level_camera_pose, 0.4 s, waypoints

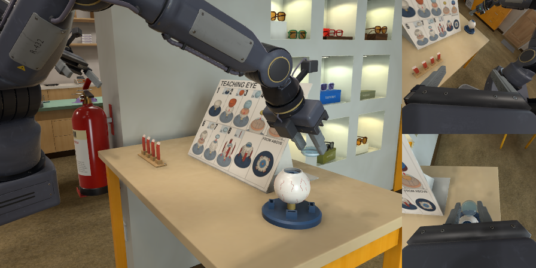R 226 176 644, 51 76 39, 61 -1 -79, 39. L -360 32 978, 64 57 -51, -41 -32 -86, 110. Base. Camera 1103, -1 22 98, 100 3 0
R557544411551576539561499421039 L410508495564557449459468414110 B500500500

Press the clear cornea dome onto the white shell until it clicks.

R546547406551576540562500421027 L410508495564557449459469414110
